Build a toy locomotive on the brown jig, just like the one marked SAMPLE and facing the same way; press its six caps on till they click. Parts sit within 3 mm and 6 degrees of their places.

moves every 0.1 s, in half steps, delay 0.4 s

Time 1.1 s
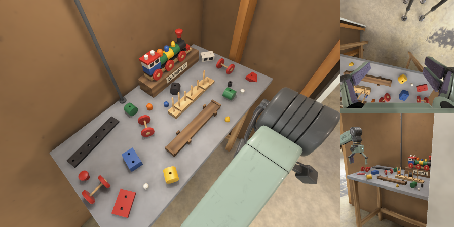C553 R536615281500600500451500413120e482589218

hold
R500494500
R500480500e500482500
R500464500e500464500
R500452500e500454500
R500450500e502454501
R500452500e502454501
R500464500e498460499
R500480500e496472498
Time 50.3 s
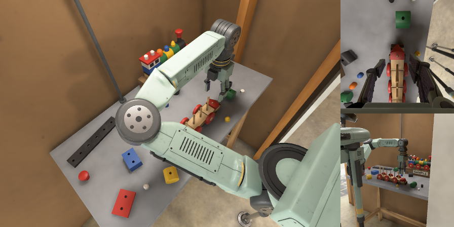C553 R534635373500600501572501431060e475584304

R379512474499496502500
R379520474499494502500
R380530472
R382536473499496502500
R384536474500496500500
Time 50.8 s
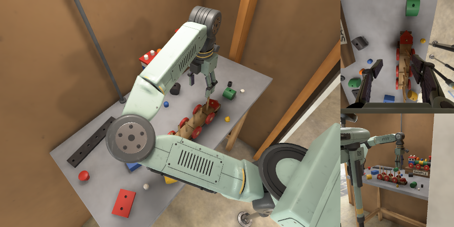C553 R516626369501600501574500432072e472585292

R381536475500496500500e499508448
R381536475499496502500e503496457
R382534473500494504500
R381536475501494503500
R379536474
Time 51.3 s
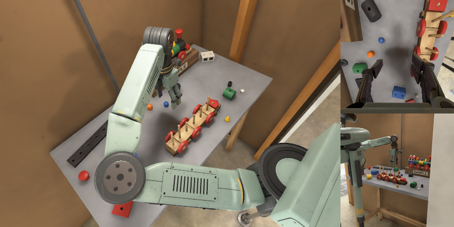C553 R484634362501600501576500436072e467595276

R379538474499496502500
R384536474499496502500
R381536475499496502500
R383536476501496503500
R393534478501496503500
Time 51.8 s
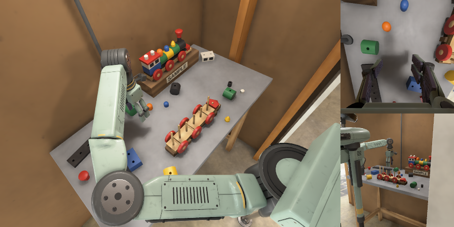C553 R452643356501600500579500439072e466598268

R403530479501496503500
R427522486
R453514492
R476506499499498502500
hold
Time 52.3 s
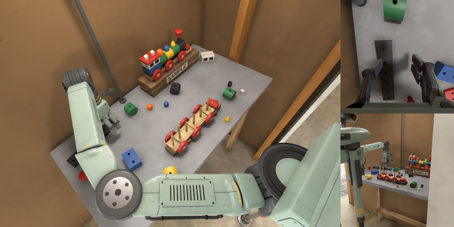C553 R421653349501600500581499442072e464605271

hold
hold
hold
R500510500
R500522500
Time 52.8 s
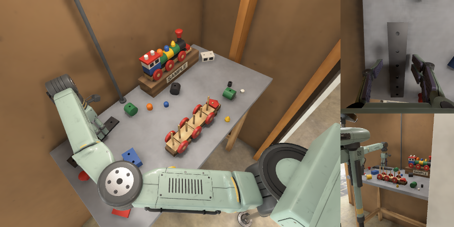C553 R410656347501600500582499443072e464606276

R500528500
R500526500499500502467
R500518500
R500510500
hold
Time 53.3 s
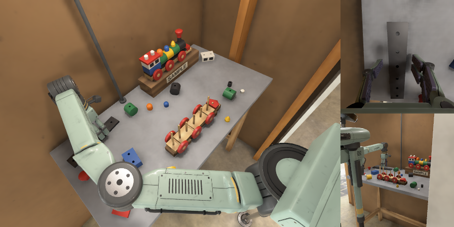C553 R410659347500600500582500443072e464608275

hold
hold
hold
hold
hold
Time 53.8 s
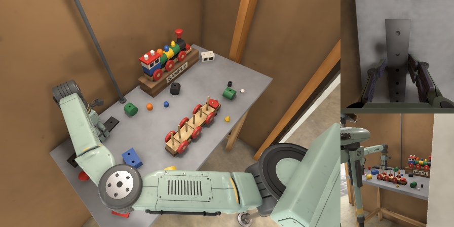C553 R410662347499600500582500443052e464609275

hold
R502486501
R509468500
R530446502500502500500
R556432503
R586430507500504500500
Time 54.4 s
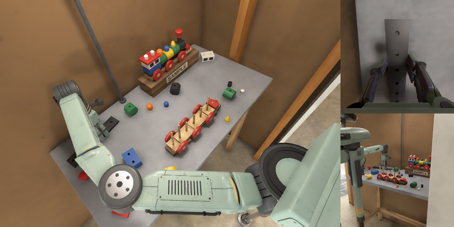C553 R410662347500600500582500443050e464609275

R606432507501504498500
R618446509499506497500
R625456508499506497500
R629462510499506497500
R630462508499506497500
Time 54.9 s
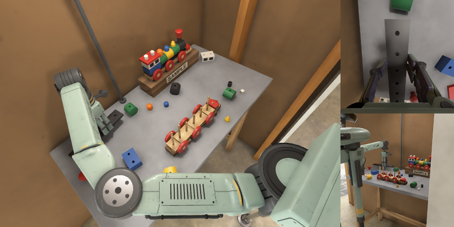C553 R421649347499600500581501442050e465602269

R629462510499506497500
R629462510499506497500
R627464509
R627464509499504497500
R629464510499506497500
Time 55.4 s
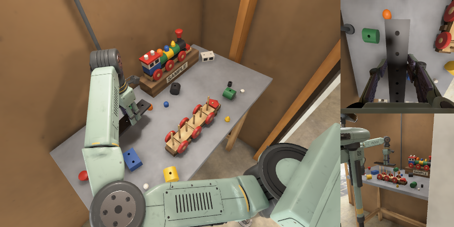C553 R453637349499600500578501438050e468594262

R626466511498506499500
R623476509500506500500
R616490508501506498500
R592502507e497502543
R564508507499502497500e487522545
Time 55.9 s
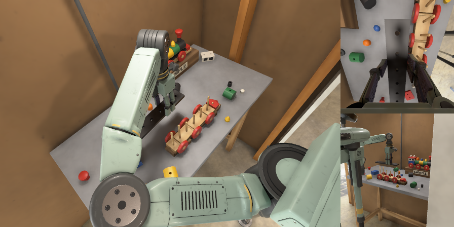C553 R487627351499600500575501434050e471585265

R536508504e488522530
R514504503
hold
hold
hold
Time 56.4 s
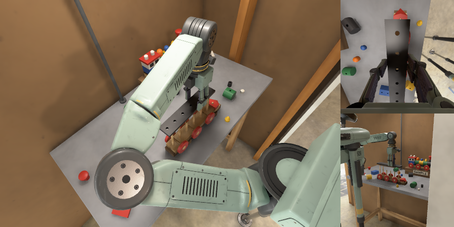C553 R514625353499600500573501431050e471582276

hold
hold
R501510498
R503518499
R501520498
R500520500
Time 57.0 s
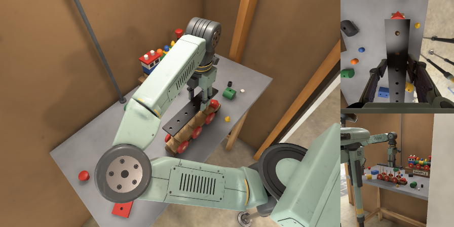C553 R515625353499600500573500431050e471583277

R500526500
R500536500
R500548500
R500554500
R500558500
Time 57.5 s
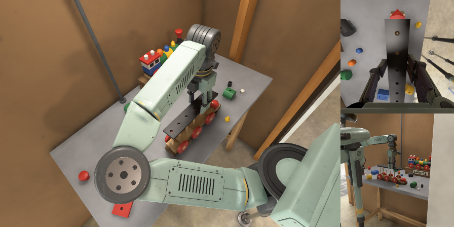C553 R515630353499600500573500431050e470584276

R500556500
R500550500
R500540500
R500524500
R500510500
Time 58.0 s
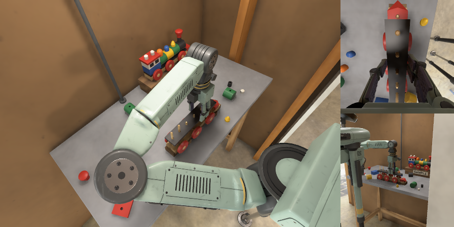C553 R515644353499600499573500431050e468589277

hold
hold
R500500500500500500510
hold
hold
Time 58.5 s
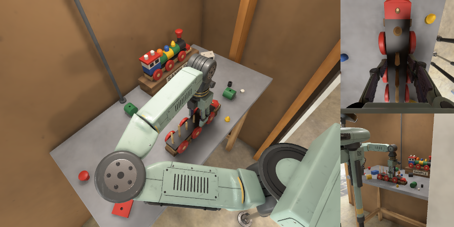C553 R515651353499600500573500431050e467593277

hold
R500498500
R500486500
R504472502500502500510
R513462511500508500500
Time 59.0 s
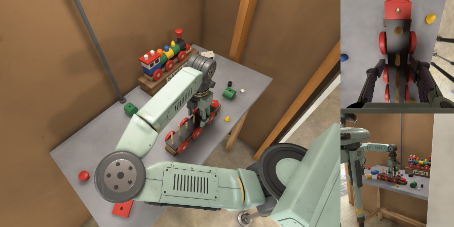C553 R515652353499600500573500431060e467593277

R524460523500516500500
R545470544500528500500
R564486560500540500500
R579496575500550500500
R585500580500554500500
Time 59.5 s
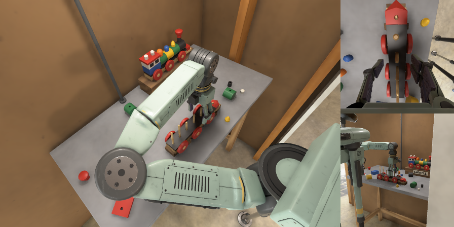C553 R517645354499600500570500428070e468591278

R583504576501554498500
R573508569501554498500
R556510554503558499500
R542512541503566499500
R535512533501572498500
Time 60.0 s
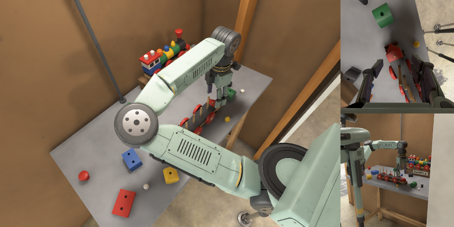C553 R536642372499600499535500406070e473589304

R533512532501576498500
R533512532501574498500
R531512528500568500500
R523508522502550501500
R515506514502534501500
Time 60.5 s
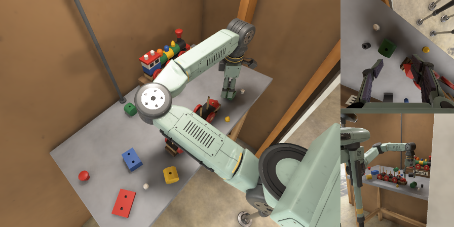C553 R550645384500600500476500403070e481594324

R507502508501518498500
hold
R500500500500502500500
hold
hold
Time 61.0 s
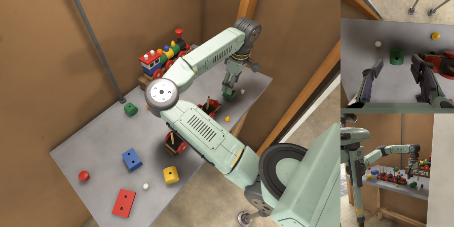C553 R556647390500600500434500425070e487599334

hold
R500510500
R501524498
R501540498
R500548500
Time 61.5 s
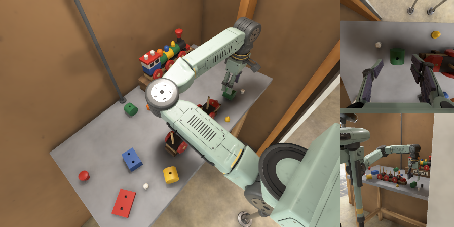C553 R556647390500600500432500426070e487600334

R500544500
R500534500500502500467
R500518500
R500508500
R500504500
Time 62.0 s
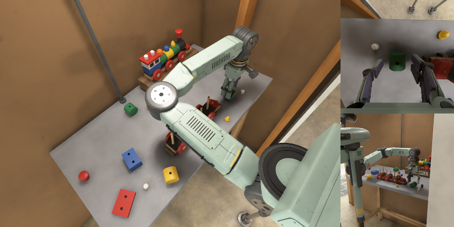C553 R556657390500600500432500426070e486604334

hold
hold
hold
hold
hold
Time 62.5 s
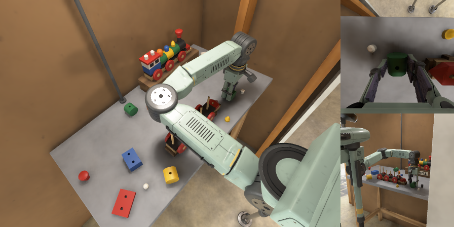C553 R556660390500600500432500427046e485606334

hold
R499484497500498500500
R495466496500496500500
R485442486500488500500
R473424473500476500500
R457408456500462500500
R444400446500452500500
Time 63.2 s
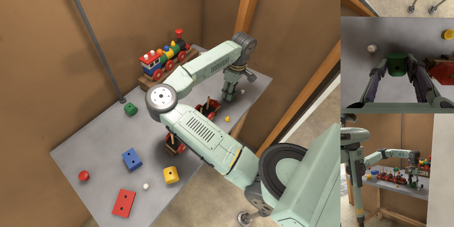C553 R556659390500600500432500427046e485605334

R438400440500448500500
R438408440498446499500
R437428438497446501500
R437454438497446501500
R429478432498440499500
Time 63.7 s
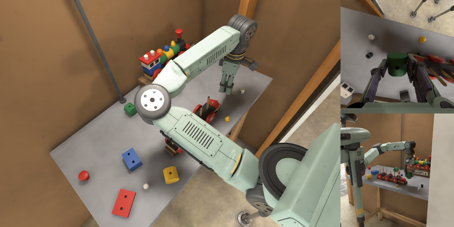C553 R547638382500600501454501411046e480594323

R419494424498432499500
R414512417498426499500
R411524414497422501500
R420530423497430501500
R432530435497442501500
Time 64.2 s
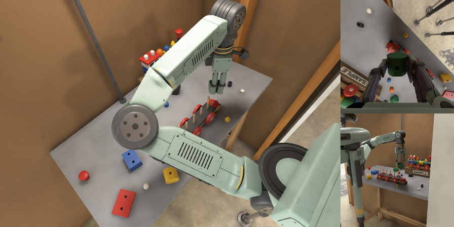C553 R530622365500600501503501400046e473585298

R449524450500456500500
R466516465500470500500
R482508482499484502500
R492504494
hold
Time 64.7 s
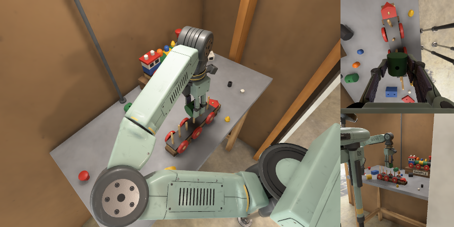C553 R509628345500600500561500421046e470587266

hold
hold
hold
hold
R500510500
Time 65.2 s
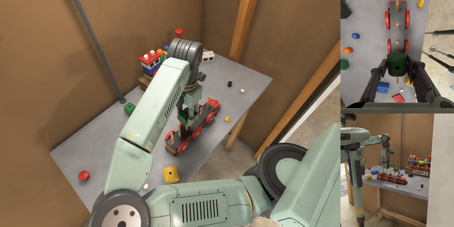C553 R504630341499600500572501431046e471588258

R502520501
R502524501501500498500
R500522500
R498526499
R500536500
R500546500
R500550500
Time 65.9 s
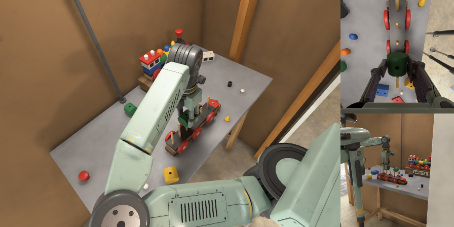C553 R504635341500600501572500431046e470591258

R500540500
R500526500
R500514500
R500506500
hold
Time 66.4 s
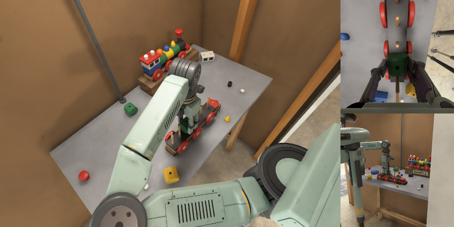C553 R504645341500600500572500431046e469595258

hold
R500500500
hold
hold
hold
R500500500500500500512
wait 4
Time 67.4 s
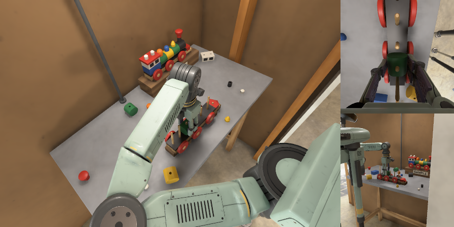C553 R504647341500600501572500431046e468596258

hold
R500496500
R500484500
R498468499500500500512
R497450496500498500500
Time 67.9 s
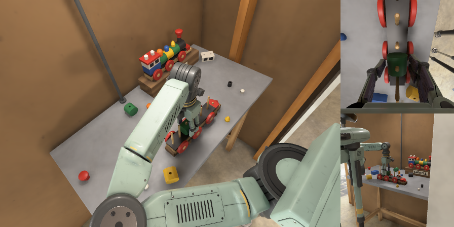C553 R504647341500600501572500431058e468596258

R489444486500494500500
R476458468500486500500
R458478446498476499500
R440496426498466499500
R433512414498458499500
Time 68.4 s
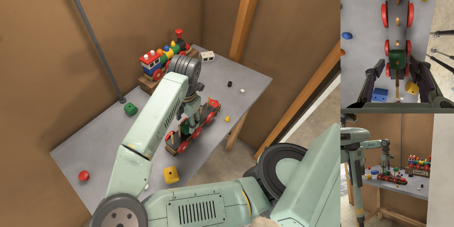C553 R503638339500600501573501432069e470592256

R436524408499454502500e554512391
R450532411499448502500e572486395
R476534417499438502500e575480406
R500532427500434500500
R511530436498434499500
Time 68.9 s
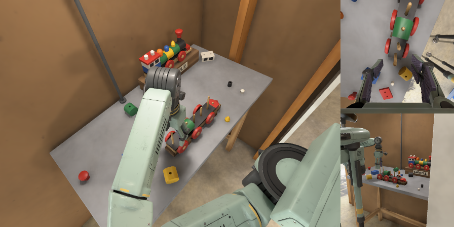C553 R489637323501600501589500455070e475595238

R514526449498444499500
R511518463499460502500
R505510476499474502500
R501504489
R501502498
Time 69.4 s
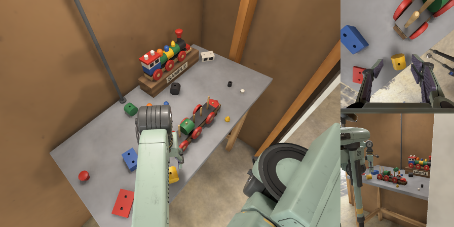C553 R486645303500600500600500509070e493594215

hold
hold
hold
R500512500
R500524500
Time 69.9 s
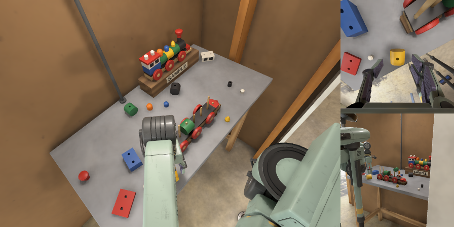C553 R487647299499600500597501525070e499593209

R503538499501498498500
R503546499
R500544500500500500500
R500534500500502500466
R500520500
R500508500
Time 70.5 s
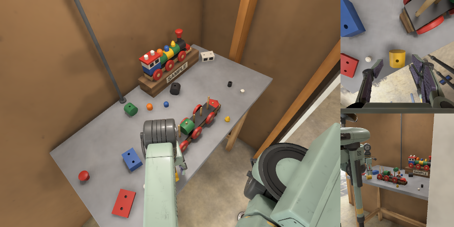C553 R487652299500600500597500526070e499595209

hold
hold
R500500500
hold
hold
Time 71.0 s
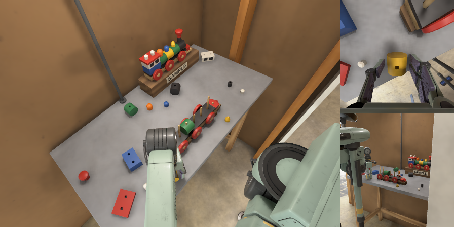C553 R487660299500600500597500525054e498598209

hold
hold
R500488500
R503472504499502502500
R513452515499508502500
R523438529500518500500
